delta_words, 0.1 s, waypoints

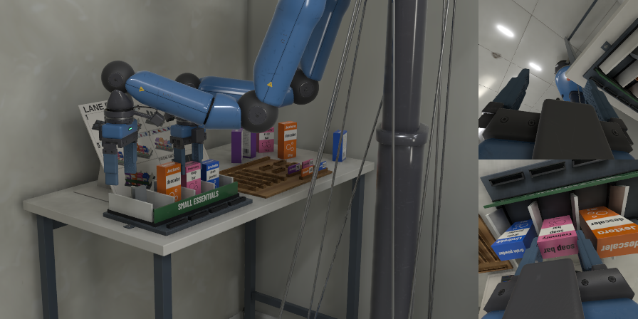R -136 536 1986, 1 100 0, -63 1 -78, 57. L -270 465 1663, 0 100 0, 26 0 97, 94. Base. Camera 640, 0 25 97, 100 0 0

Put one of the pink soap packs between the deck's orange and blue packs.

R down 18 tipaway 0 close 10 L right 1 up 1 B500500500
